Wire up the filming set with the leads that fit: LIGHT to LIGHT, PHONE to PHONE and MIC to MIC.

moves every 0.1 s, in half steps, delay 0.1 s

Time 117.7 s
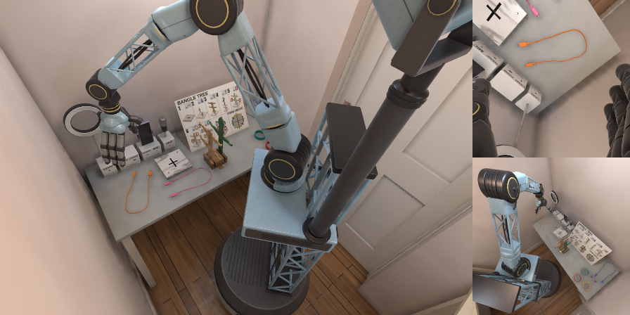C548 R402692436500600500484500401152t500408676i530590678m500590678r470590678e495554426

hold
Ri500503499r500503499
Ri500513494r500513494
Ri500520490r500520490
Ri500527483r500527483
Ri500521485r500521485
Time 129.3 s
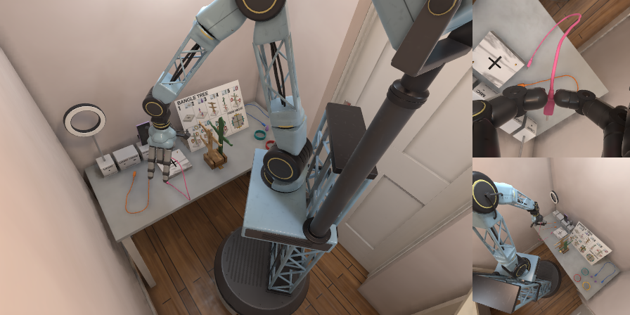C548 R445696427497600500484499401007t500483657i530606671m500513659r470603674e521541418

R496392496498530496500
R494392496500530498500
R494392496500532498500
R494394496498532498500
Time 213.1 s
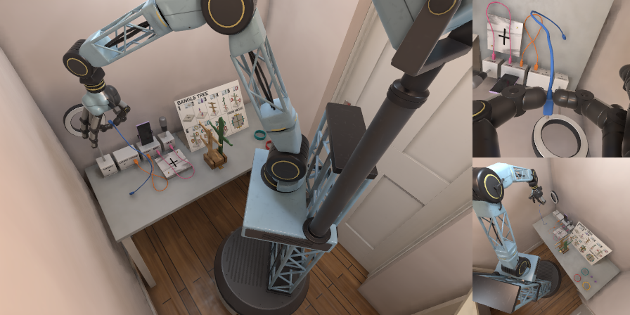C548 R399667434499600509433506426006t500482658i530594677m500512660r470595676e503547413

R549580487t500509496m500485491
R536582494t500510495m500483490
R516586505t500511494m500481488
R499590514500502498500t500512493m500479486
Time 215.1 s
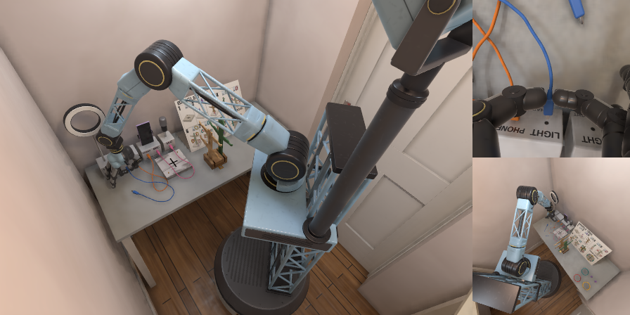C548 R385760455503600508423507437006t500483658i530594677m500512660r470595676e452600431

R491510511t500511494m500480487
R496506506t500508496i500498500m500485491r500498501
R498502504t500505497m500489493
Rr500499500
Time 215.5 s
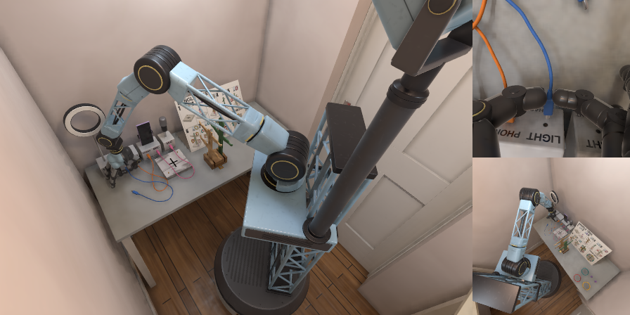C548 R383764457502600508422507437006t500483658i530594677m500512660r470595676e451604433

Ri500501500
Rr500501499
hold
R498500504502500500500
R495500508
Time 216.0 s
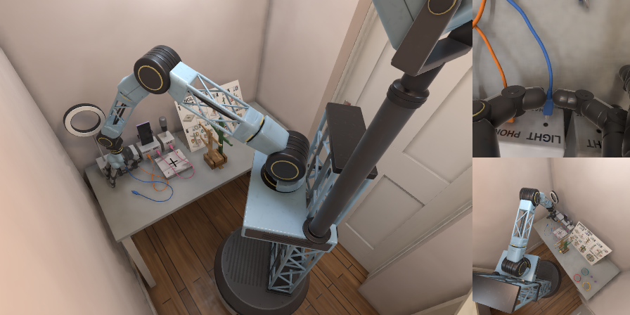C548 R382764457502600508422507437006t500482658i530594677m500511660r470594676e451604433

R493500510502500502500
R493502510
R495502508
R495500508
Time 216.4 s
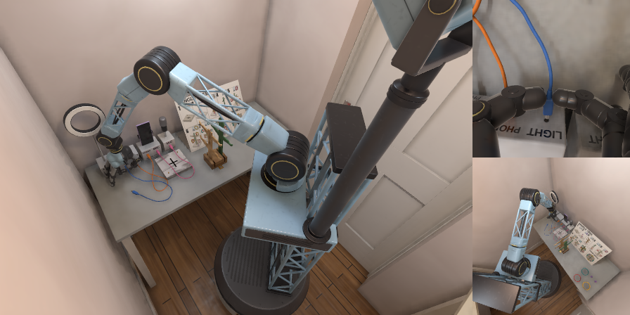C548 R381764459501600510422507437006t500482658i530594677m500511660r470594676e450605433

R495498508
R496500506
R496500506
R495500508t500507497i500501499m500488493r500501500
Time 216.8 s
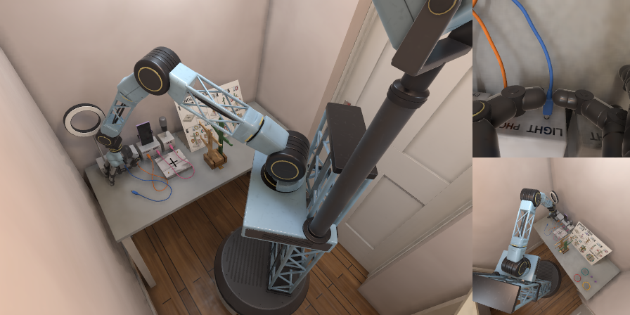C548 R380764461501600510422507437006t500482658i530594677m500511660r470594676e450605434

Rt500508496m500486492
Rt500509495m500484490
Rt500511495m500482489
Rt500512494m500481488
Rt500513493m500479486
R496500506500496500500
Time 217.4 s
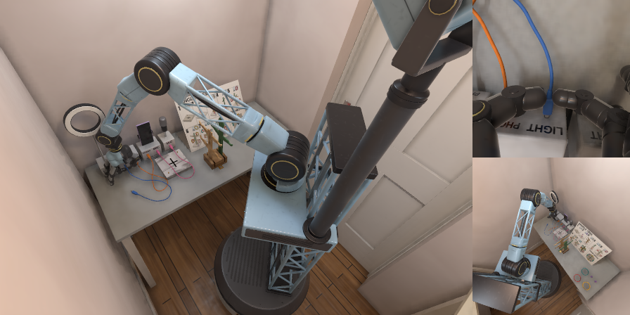C548 R380764461501600510422507437006t500482658i530594676m500511660r470595676e450606434

R493500508500492500500
R491498509500492500500
R491498509500492500500
R489498509500492500500
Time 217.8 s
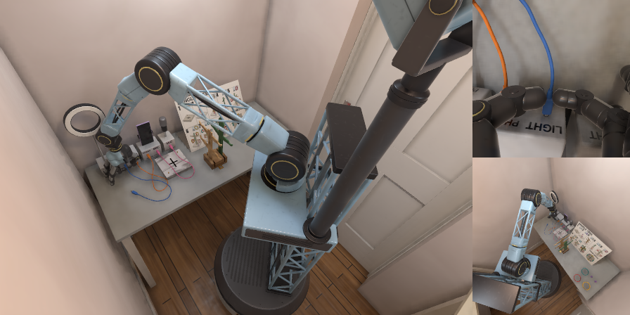C548 R380764461501600510425507434006t500482658i530594676m500511660r470595676e450606435

R489500511500492500500
R487500513
R489500509
hold
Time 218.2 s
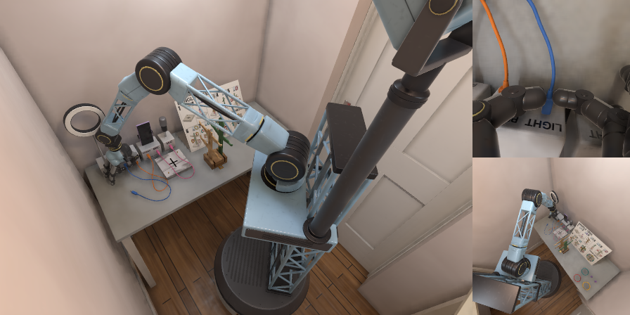C548 R379764462501600510428507431006t500482658i530594676m500511660r470595676e450606436

hold
R492498505t500508496m500488493
R494498504t500501500m500498500
R496500500t500499500m500501500
R498498496
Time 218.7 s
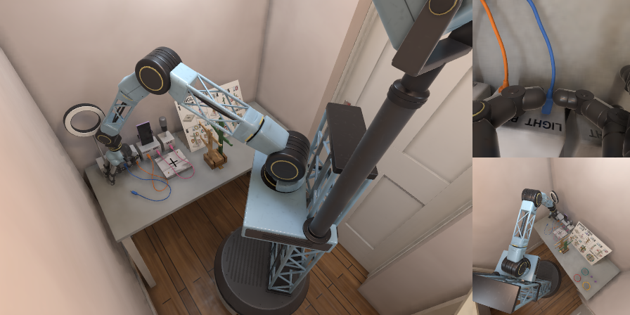C548 R379764463501599510428507431007t500482658i530594676m500512660r470595676e450606436

R509494485t500499499m500501499
R518484475t500499499
R526460472t500496500i500504498m500505500r500504498
R528442474t500495500i500517491m500508500r500515492
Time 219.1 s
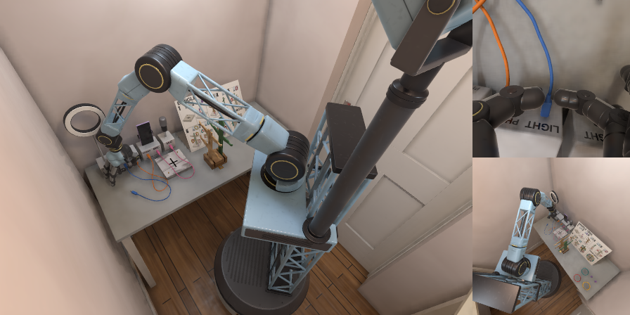C548 R381762459500600510428507431010t500480658i530595676m500513660r470595676e451603434

R523454479500496500500t500497500i500520489r500517491
R517478481498494500500t500499500i500516490r500516490
R516498473496490500500i500513491r500515489
R518506463496484500500i500511492r500512491
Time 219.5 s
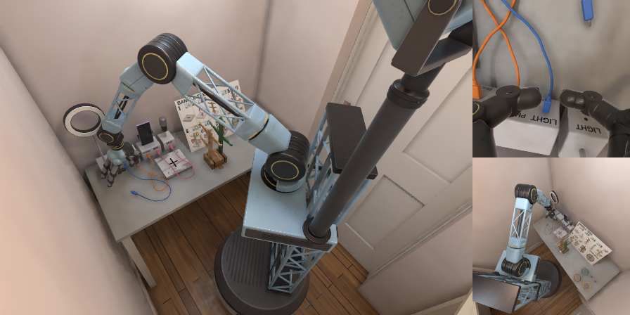C548 R386754454499600509430506428021t500476658i530614665m500521660r470613666e456594431

R523510449496478500500r500508493
R528514440494474502500i500503497r500504497
R530516438494472502500r500501499
R532514440494472502500i500502498r500504496
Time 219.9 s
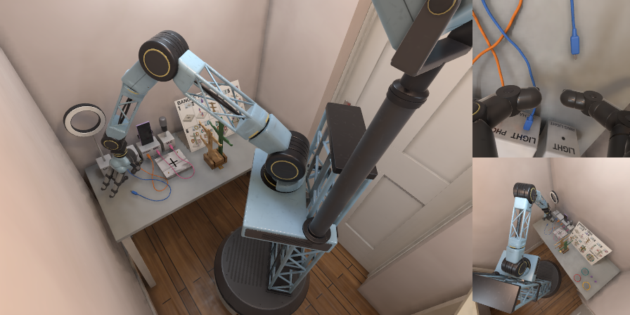C548 R390756444498600506442504419021t500476658i530623659m500521660r470622660e457591431

R526512446494474502500i500505496r500503497
R521510457494480500500r500503497
R514506471496488500500i500502498r500504496
R509504481498492500500r500504496
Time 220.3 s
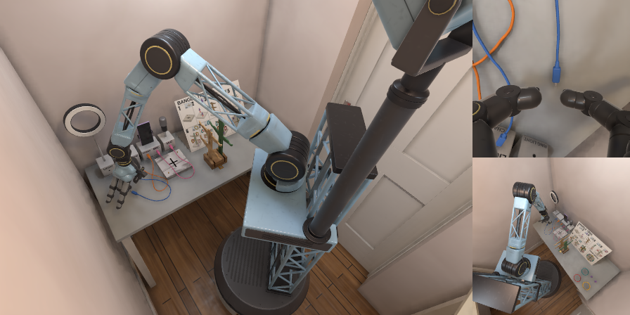C548 R396759432496600501459499409021t500476658i530625657m500521660r470622660e458590431

hold
R502502498
Rr500503497
R500500500
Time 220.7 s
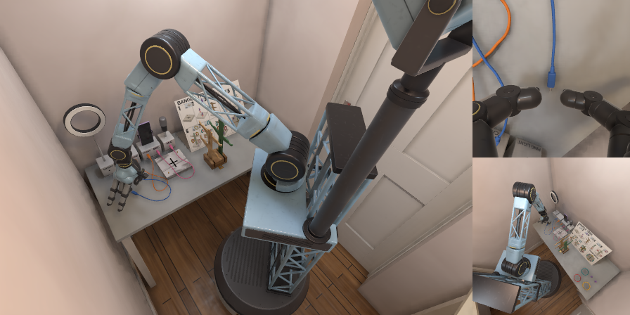C548 R397759430496600501461499408021t500476658i530624657m500521660r470622659e458589430

R500500498r500503497
R502508498
R506520496
R506534494
R506542494r500503497
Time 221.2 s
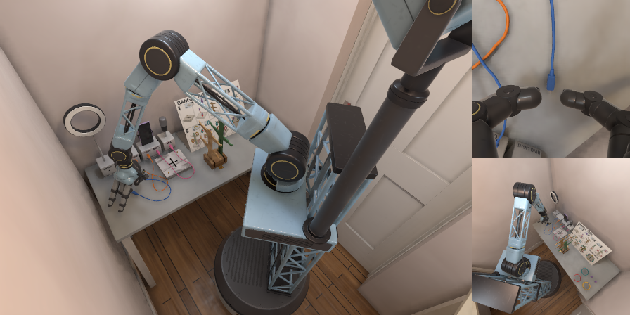C548 R398761430496600501461499408021t500476658i530624657m500521660r470621660e458591430

R504544496
R502538498
R500528500r500503497
R500518500
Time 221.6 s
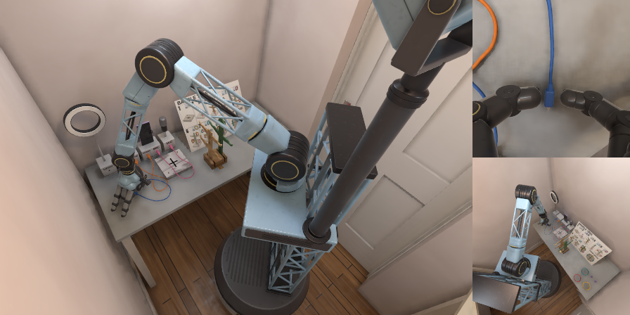C548 R399770429496600500461499408021t500476658i530624657m500521660r470620661e453597430

R500510500r500503497
R500506500r500503497
Rr500506495
R500502500498500500500
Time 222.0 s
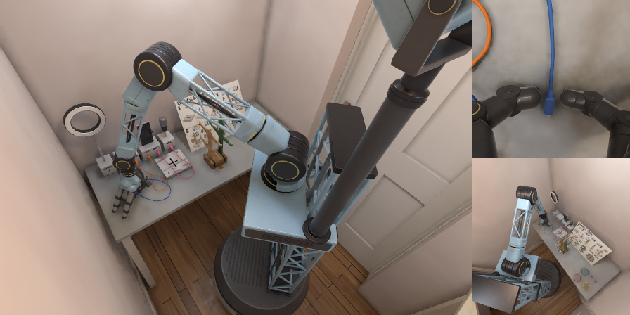C548 R398773429496600501461499408021t500476658i530624657m500521660r470618663e452599429

Rr500505496
Rr500503497
Rt500501500m500499500
Rt500505500m500495500
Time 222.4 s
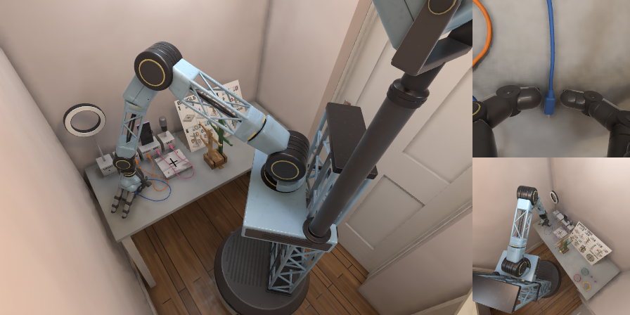C548 R398773429496600500461498408021t500477657i530624657m500521660r470623658e452599430

hold
Rm500495500
Rt500503500m500495500
Rt500503501
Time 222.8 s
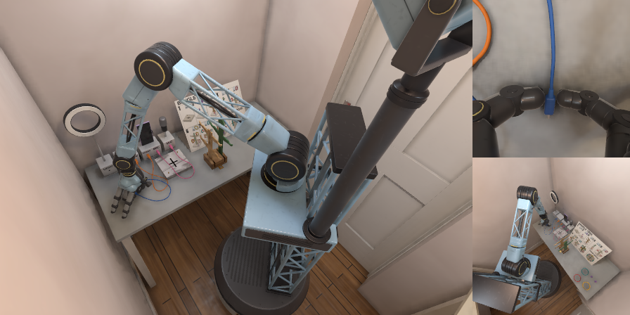C548 R398773429496600500461498408012t500481657i530624657m500516660r470625657e452599430

Rt500500499m500497499
Rt500505497i500495504m500490494r500495505
Rt500509494i500493506m500483489r500493506
Rt500511494i500492506m500481488r500493506
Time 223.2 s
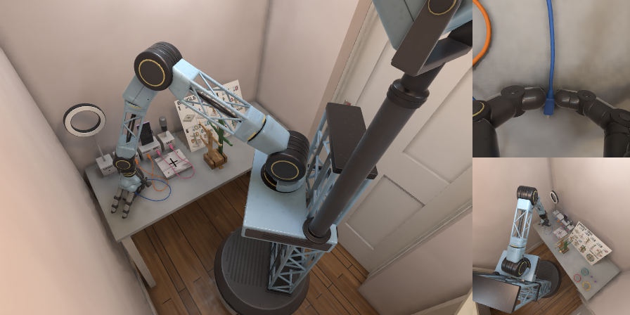C548 R398773429496600500461498408009t500482657i530623658m500514659r470624658e452599430

Rt500511495i500492506m500483491r500492506
Rt500508497i500492506m500487494r500492506
Rt500509496i500492506m500486492r500492506
Rt500510495i500492506m500483490r500492505
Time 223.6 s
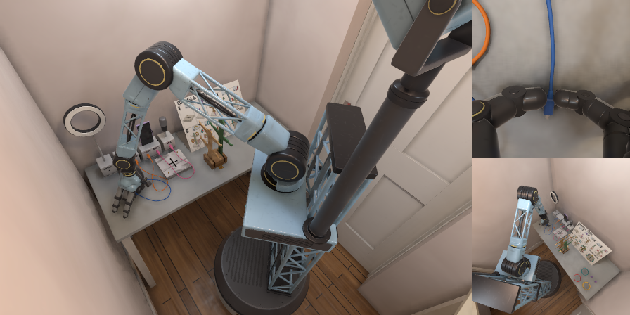C548 R398773428496600499461498408007t500483657i530617663m500513659r470615665e452599431

Rt500511494i500492505m500481489r500492505
Ri500492505m500480488r500492505
Rt500513494i500492505r500492505
Ri500492505r500492505
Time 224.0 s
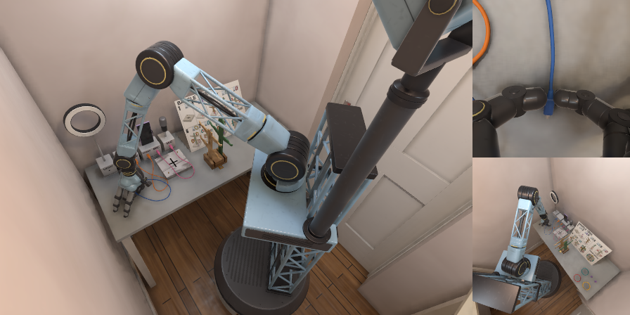C548 R398773428495600498461497408007t500483657i530613666m500513659r470611668e453599432

R500502502504502498500
R498498502504504498500i500492505m500479487r500492505
R496496504504506498500
R496494504504508498500t500512493i500492505r500492505
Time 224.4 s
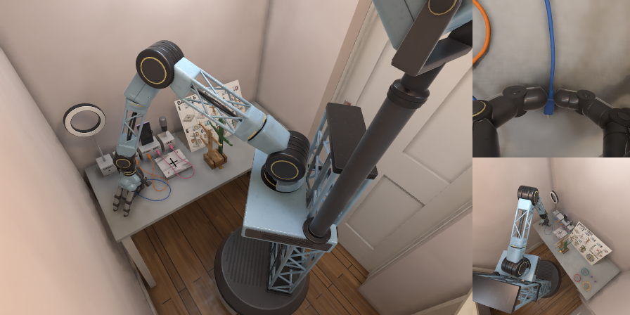C548 R398772429495600498460496409006t500483657i530610668m500513660r470607670e453599432

R494492504504512498500i500492505r500493504
R492488503504514498500i500492505
R490484503504516498500i500491504
R490480503504516500500t500509495i500492504m500483491r500497501
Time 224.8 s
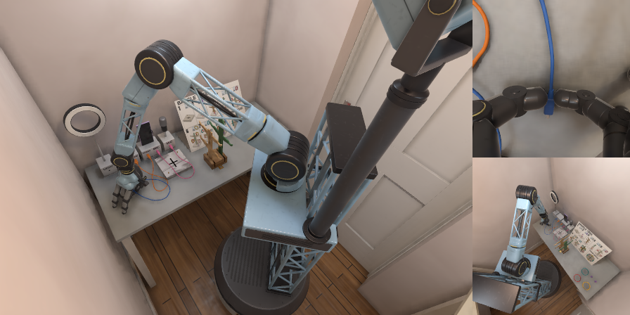C548 R397770430496600500452498412006t500483657i530601673m500513660r470600674e453598430

R488478503504518500500t500507496i500493503m500487493r500497501
R488478505502520500500t500508496i500497502m500485492r500497501
R486478505502520500500t500510495m500483490r500497501
R486478507502520500500t500511494m500481488
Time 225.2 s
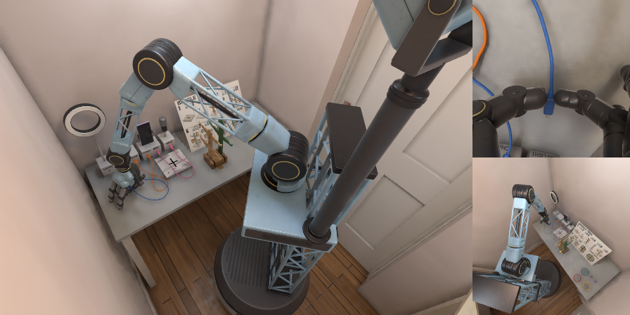C548 R394766430496600502441500419007t500483657i530594677m500513660r470597675e454595426

R486478507502518500500t500512493m500479487
R483478509502518500500i500500499
R469478514502520500500e497498482
R453480521502518500500t500511494m500481489r500499500e491510487
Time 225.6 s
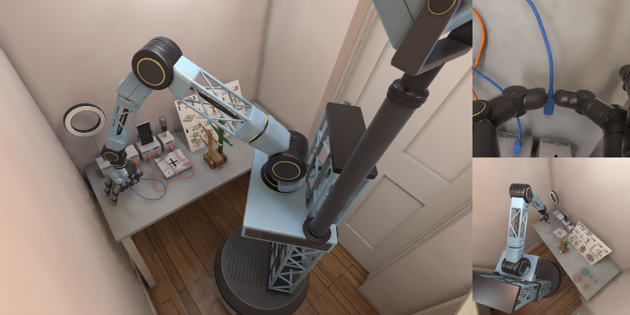C548 R391761432496600504430501428006t500483657i530594677m500513660r470595676e454593422

R438492530502512500500t500512493i500501500m500479487
R430502536500508500500t500511494m500481489
R431512538t500507496i500498501m500486492r500499501
R440518536t500505498m500490495
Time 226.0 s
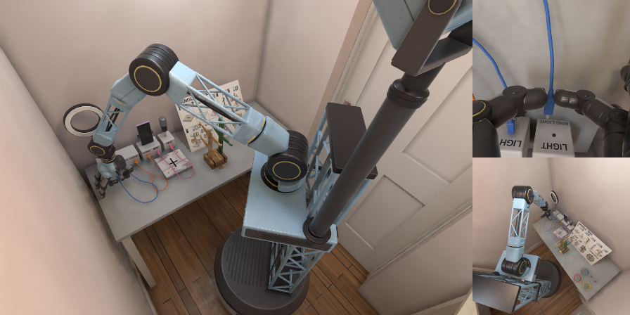C548 R376759439497600506423501436007t500483657i530595676m500513660r470594676e451598422

R456522529t500506497i500499500m500489494
R471520522t500507496i500501500m500487493r500501500
R483514513t500507496i500501500m500488493r500500499
R492508507t500506497m500490495
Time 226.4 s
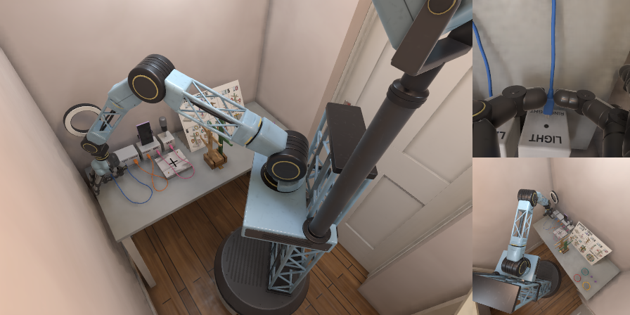C548 R368764445497600506423501436007t500483657i530594677m500513660r470594677e447608427

R498504504
Rr500501500
hold
R502500500500500502500
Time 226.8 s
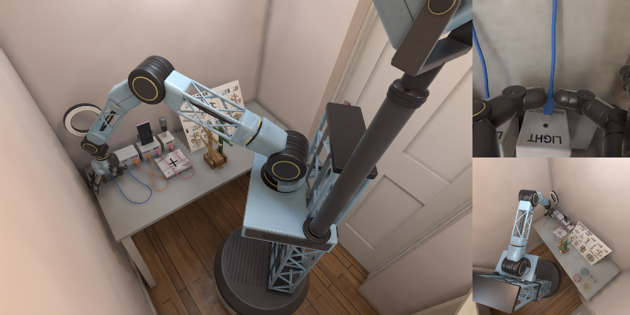C548 R367764446497600506423501436007t500483657i530594677m500513660r470594676e446609427

hold
hold
R500500500
R498500502
R496498506
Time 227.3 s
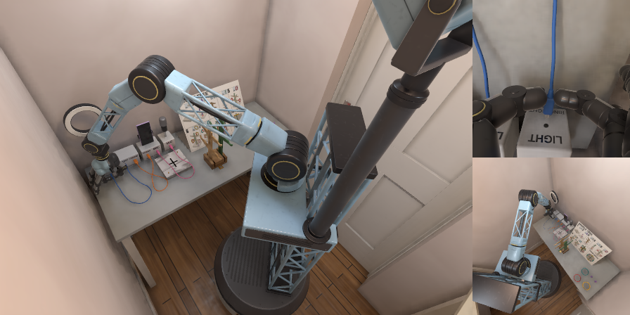C548 R367764446496600506423500436007t500483657i530594677m500513660r470594677e447609427

R495498508498498500500
R495500508
R493500510
R493500508498498500500
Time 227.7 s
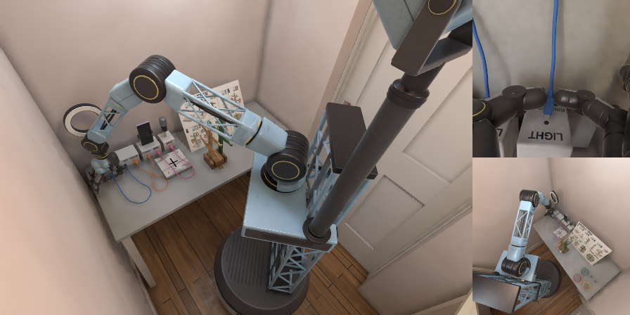C548 R366764447496600505423500436007t500483657i530594677m500513660r470594677e447610429

R496500506
R497498508
R496498506
R494500506
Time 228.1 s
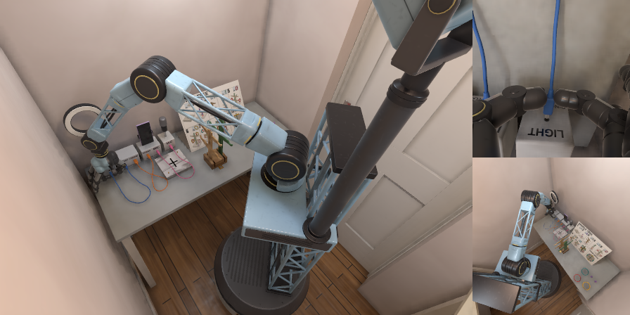C548 R365764449496600504424500435007t500483657i530594677m500513660r470594677e447611431

R496500506
R496498506
Rt500507496i500501499m500488493r500501500
R498500504t500508496m500486492
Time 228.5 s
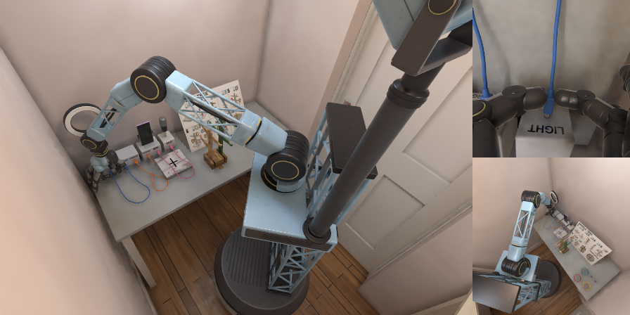C548 R364764450496600504424500435007t500483657i530594677m500513660r470594677e447612432

Rt500509495m500484490
Rt500511494m500482489
Rt500513493m500479487
R498500506
R495500508
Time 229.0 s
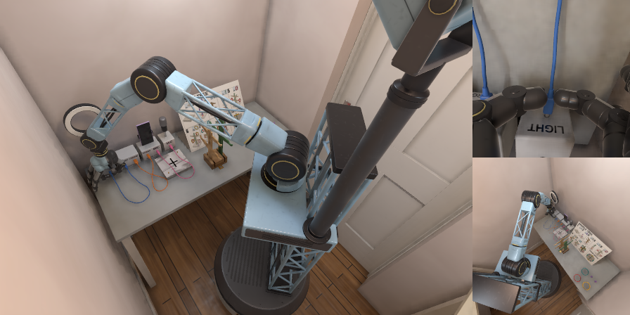C548 R364764450496600504424500435007t500483657i530595676m500513660r470595676e447612432

R493500510t500512493
R493498510
R491498511
R491498513
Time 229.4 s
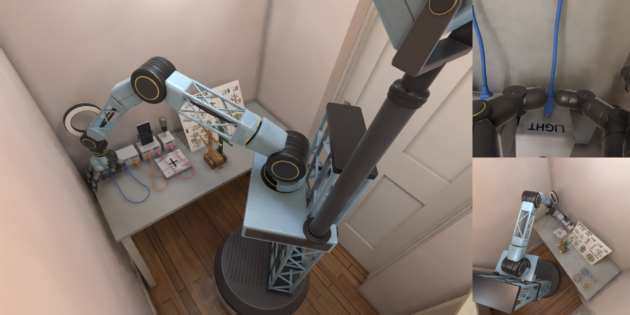C548 R364764450496600504424500435007t500483657i530595676m500513660r470595676e446612432

R491500513
R489500515
hold
hold
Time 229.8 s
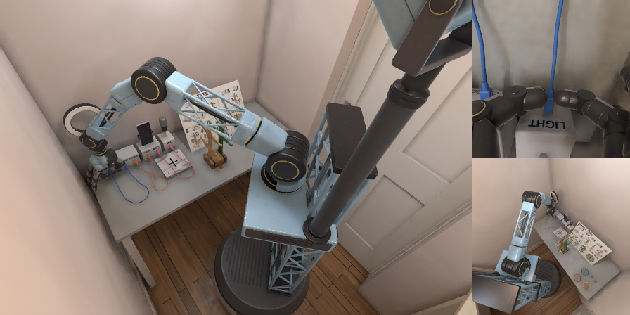C548 R363764452496600504424500435007t500483657i530595676m500513660r470595677e446613433

R496498506t500509495m500484491
R496498504t500503498m500494497
R498500502t500499500m500499500
R502498498m500501500
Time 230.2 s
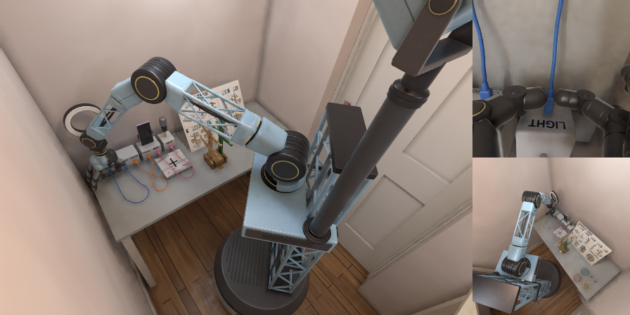C548 R363764452496600504424500435007t500483657i530595676m500513660r470595677e446613432

R509492487t500499500
R522484477m500501500
R543460483t500497500i500502499m500503500r500502499
R556440496t500499500i500514493m500502500r500516491
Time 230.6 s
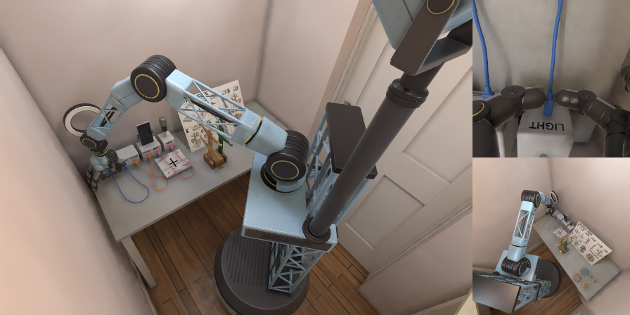C548 R365763449496600504424499435010t500481658i530595676m500514660r470595677e447610431

R552438503500502500500t500496500i500517491m500505499r500519489
R538452500498504498500t500493500i500520488m500507499r500519488
R538466500498506496500t500490500i500517488m500510500r500515489
R548472499498508496500t500488501i500512491m500511500r500511492
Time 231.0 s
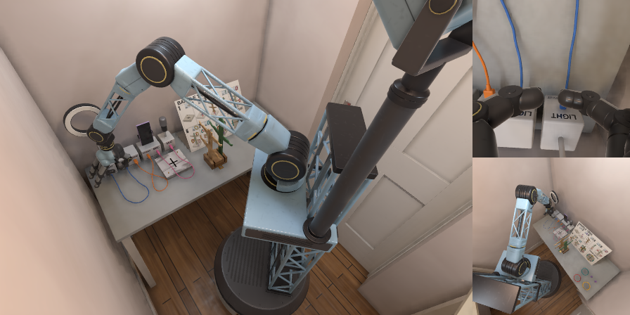C548 R375752449495600504424499436016t500479658i530609669m500518660r470610668e455595431

R564466498496508496500t500489500i500507494m500511500r500507494
R578462495496508496500t500493500
R584458495498508498500
R583458493498508498500i500503497r500501499
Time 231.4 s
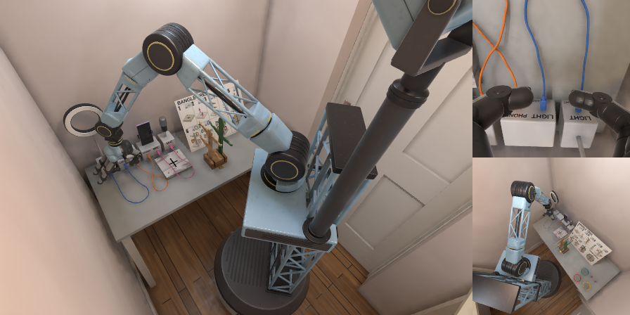C548 R389743448498600502420499441043t500466657i530623659m500532660r470623658e462584431

R570466495496508496500
R554474497496508496500
R532484500498506496500
R516492497498504496500i500504496
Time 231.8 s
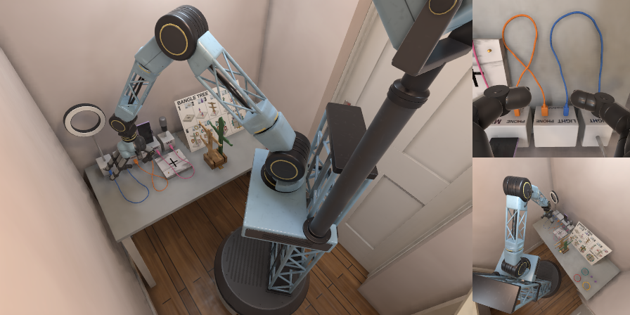C548 R404736447498600501416499446046t500464658i530622660m500533660r470624657e472573430

R506498498
hold
R500498500500500500500i500504496
hold
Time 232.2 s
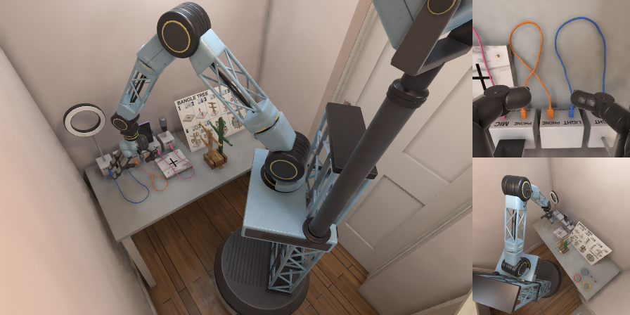C548 R406735447500600500415500447046t500464658i530622660m500533660r470624657e473572430

R500500500
hold
hold
hold
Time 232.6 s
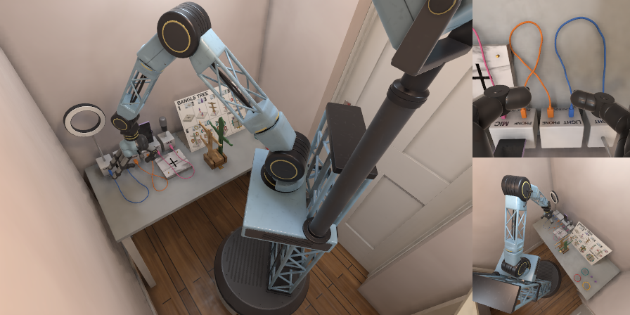C548 R406735446500600500415500447046t500464658i530622660m500533660r470624657e473572430

hold
hold
hold
hold
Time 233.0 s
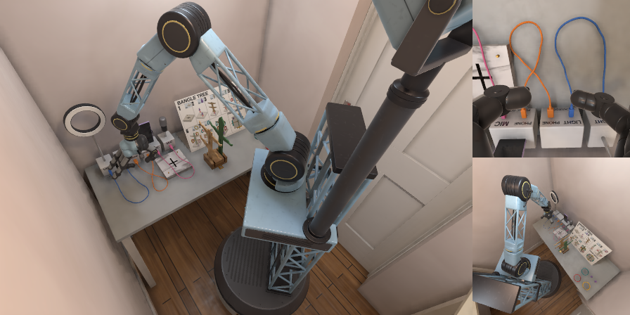C548 R406735446500600500415500447046t500464658i530622660m500533660r470624657e473572430

done
